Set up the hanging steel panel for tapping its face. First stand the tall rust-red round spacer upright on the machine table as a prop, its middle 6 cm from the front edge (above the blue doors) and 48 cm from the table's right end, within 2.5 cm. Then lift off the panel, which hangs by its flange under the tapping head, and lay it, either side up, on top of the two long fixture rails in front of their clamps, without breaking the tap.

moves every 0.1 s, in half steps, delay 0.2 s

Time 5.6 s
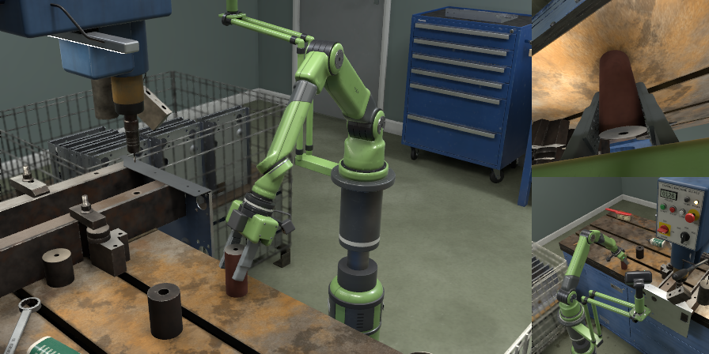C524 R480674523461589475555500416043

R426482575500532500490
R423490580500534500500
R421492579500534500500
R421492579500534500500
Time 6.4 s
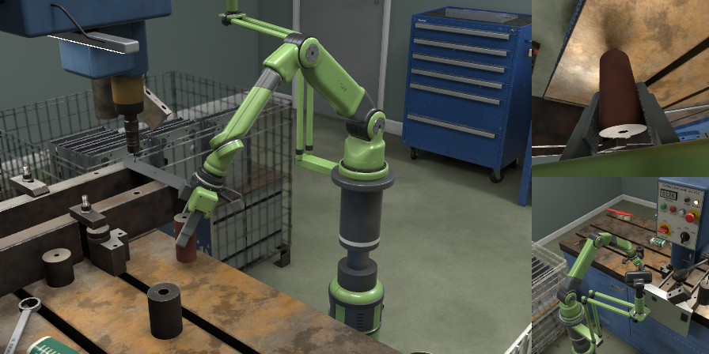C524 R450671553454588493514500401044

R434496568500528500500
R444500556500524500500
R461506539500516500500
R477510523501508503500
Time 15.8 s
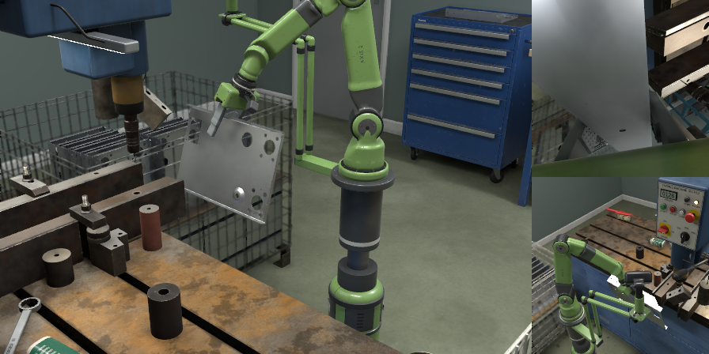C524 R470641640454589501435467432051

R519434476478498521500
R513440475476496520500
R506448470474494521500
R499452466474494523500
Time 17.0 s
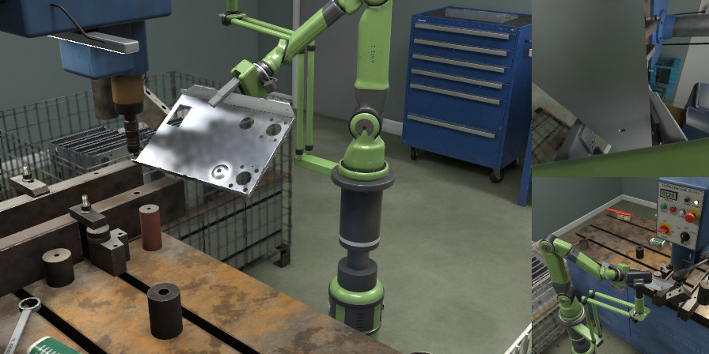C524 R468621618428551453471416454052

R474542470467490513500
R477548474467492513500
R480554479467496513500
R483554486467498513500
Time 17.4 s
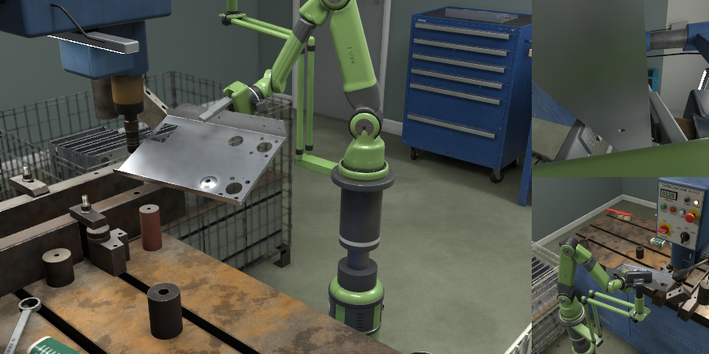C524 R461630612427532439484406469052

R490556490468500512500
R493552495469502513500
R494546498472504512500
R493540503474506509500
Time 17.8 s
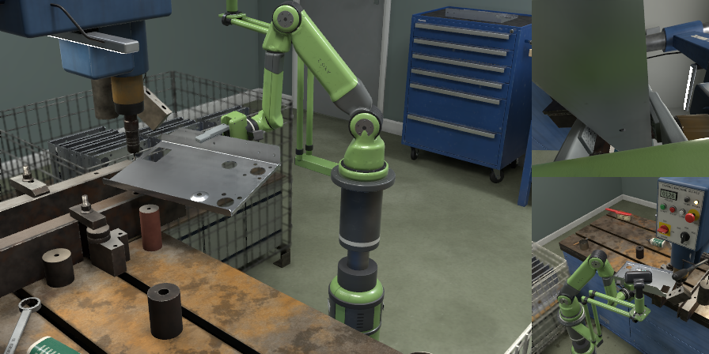C524 R458642609425511434495401489052

R495520504482504505500
hold
hold
R498492499
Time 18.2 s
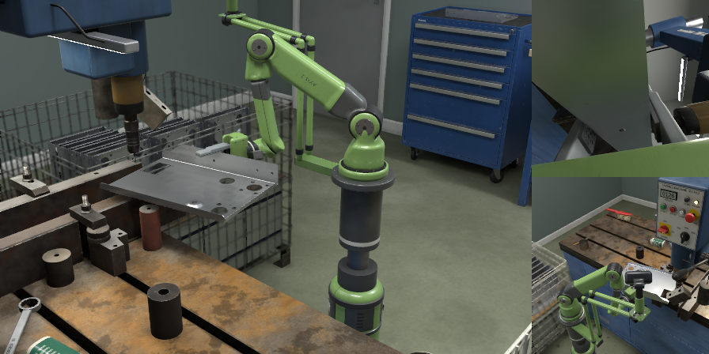C524 R457650609423499436500400500052

R497494501493502503500
R492498512493508503500
R486502524493512503500
R480500532494516501500
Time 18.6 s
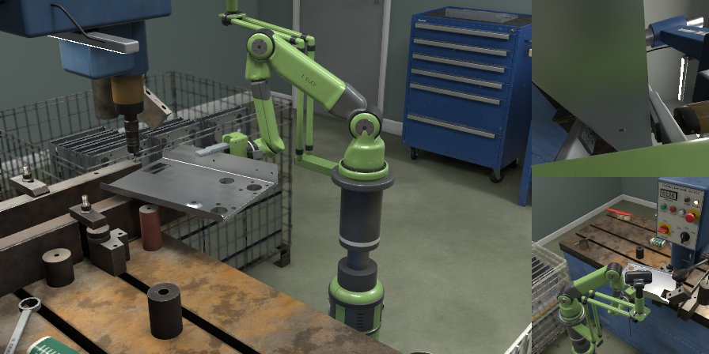C524 R457650610422500438500400500052

R478498536494518501500
R477494537495518504500
R477492537492518504500
R474492538491516506500
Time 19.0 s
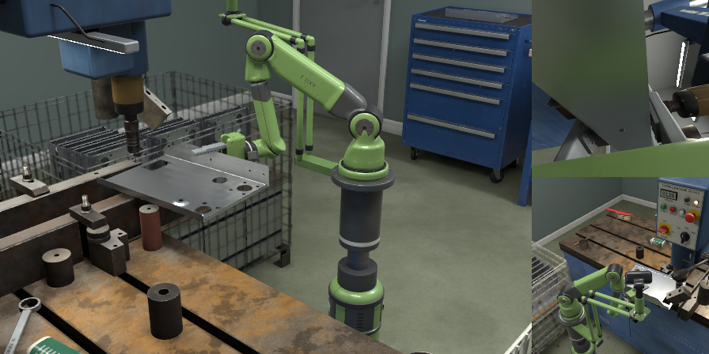C524 R453652616415500447500400500052

R469492537491516506500
R466494535492514504500
R464492531495512504500
R459492525495508504500
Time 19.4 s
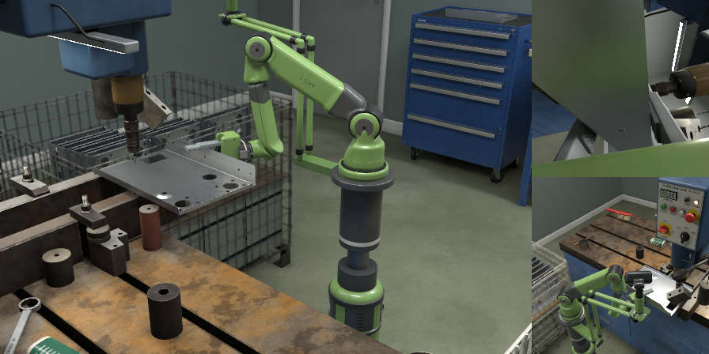C524 R447652625409498459501400501052

R452490520
R444492503
R439492490494496505500
R434492476494492505500
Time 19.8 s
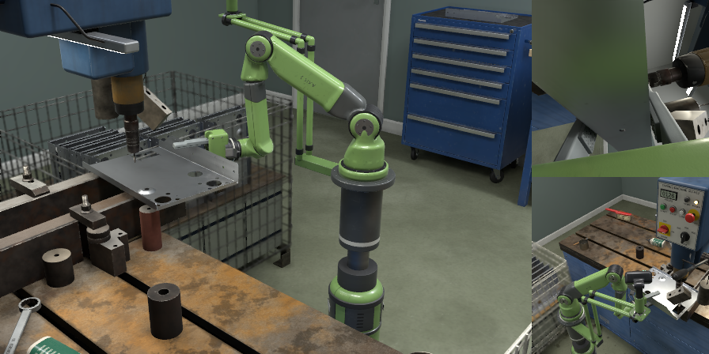C524 R438652629407499463501400502052

R432490468494490505500
R433490459495488507500
R442492460495490504500
R465496473495494504500
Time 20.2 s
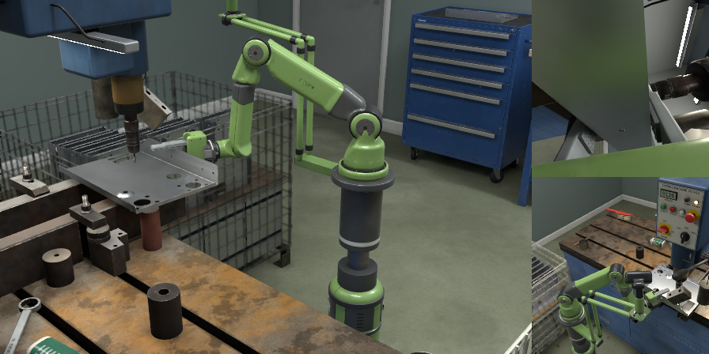C524 R424652624409498458501400502052

R488498489495498504500
R498502499496500502500
R500502500
R500502500496500502500
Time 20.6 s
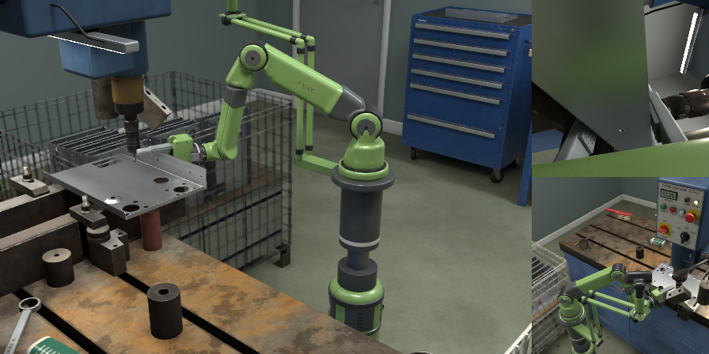C524 R418653620411500455500400501052

R500500500
R500498500
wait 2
R500502500500500500526
hold
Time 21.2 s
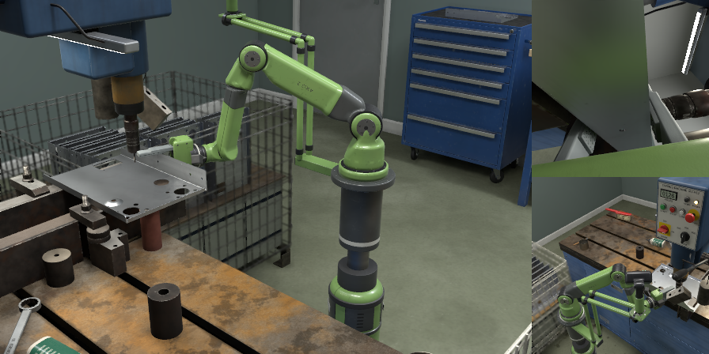C524 R418654620411500455500400500052

hold
hold
hold
hold
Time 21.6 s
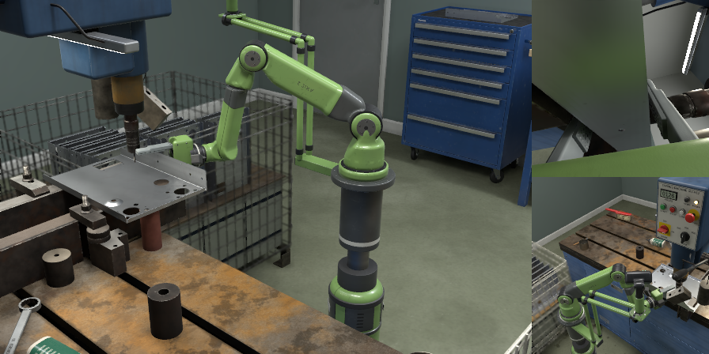C524 R418654620411500455500400500069

R506502502
R514502507500502500500
R529500518500506500500
R547500527500510500500
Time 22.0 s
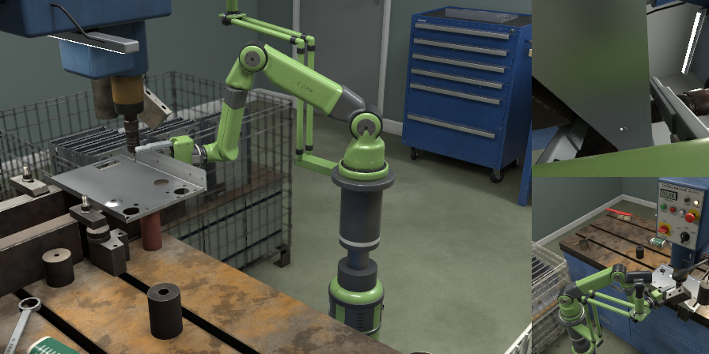C524 R419654620411500455500400500078

R558498532501512498503
R562494533502512497500
R562486533507512493513
R563474529512512486500
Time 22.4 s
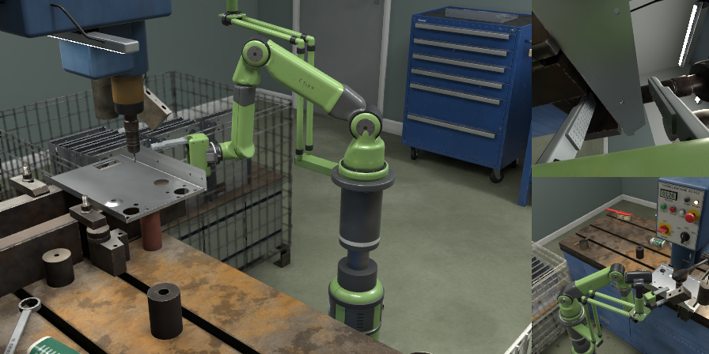C524 R429654626408501462499400500078

R557464522516512480512
R552462516518512478500
R541468514515510481506
R528480509509506487500
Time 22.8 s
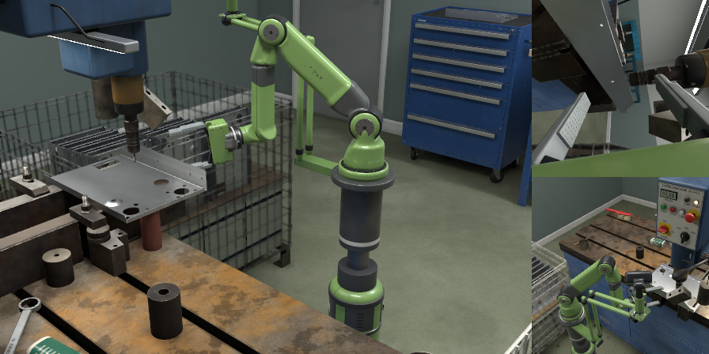C524 R442648632405515471487401491100

R514490505505504493500
R506496502
R500498500500500500500
hold
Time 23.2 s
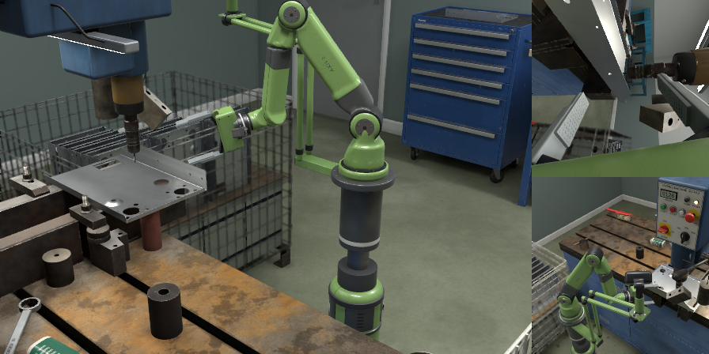C524 R447644633406524476479403485104

R500500500
hold
hold
hold
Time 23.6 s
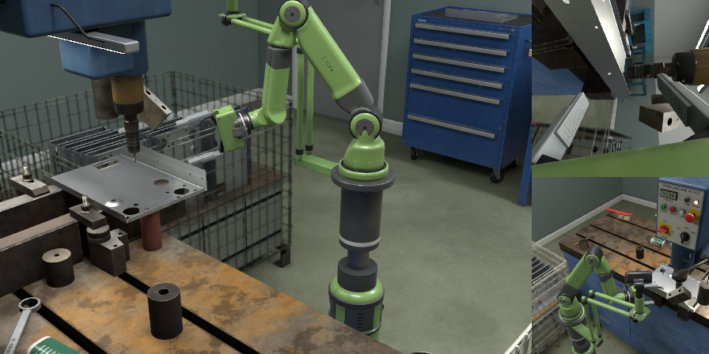C524 R447644633406524476479403485104

hold
hold
hold
hold
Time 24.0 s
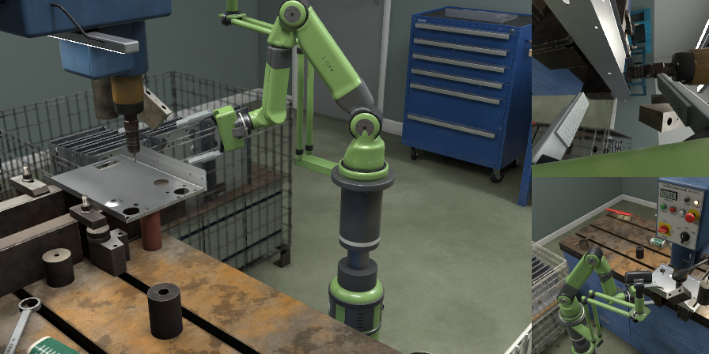C524 R447644633406524476479403485104

hold
hold
hold
hold
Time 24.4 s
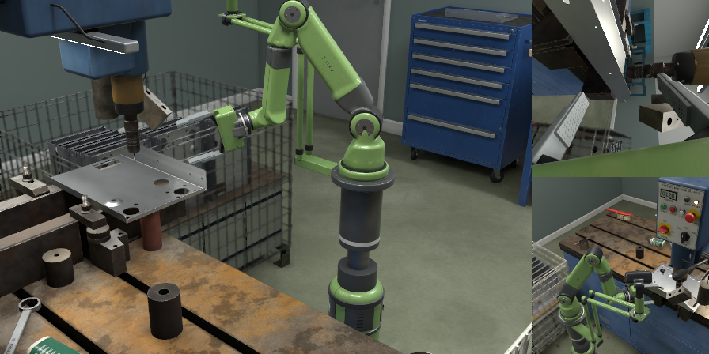C524 R447644633406524476479403485104

done
